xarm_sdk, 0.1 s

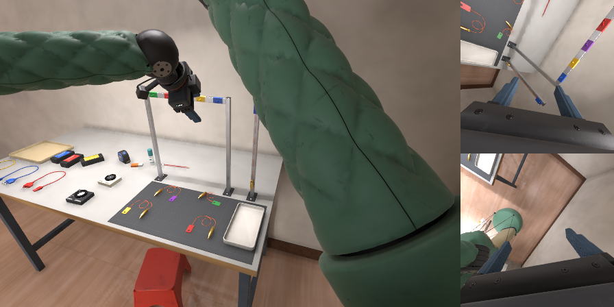R 220 -622 586, 0 0 -100, 0 -100 0, 110. L 732 -230 452, 51 -52 -69, 68 -25 69, 72. Camera 144 -43 627, 78 -40 -48, -45 -89 0
right.set_servo_cartesian([220.0, -622.0, 586.4, -179.9, 0.1, 0.0])
right.set_gripper_position(850)
left.set_servo_cartesian([731.9, -229.9, 452.1, 135.0, 13.0, 57.3])
left.set_gripper_position(556)

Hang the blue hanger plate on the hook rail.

right.set_servo_cartesian([219.7, -621.9, 586.5, -179.9, 0.1, 0.0])
left.set_servo_cartesian([729.2, -244.5, 446.8, 129.9, 7.1, 50.4])
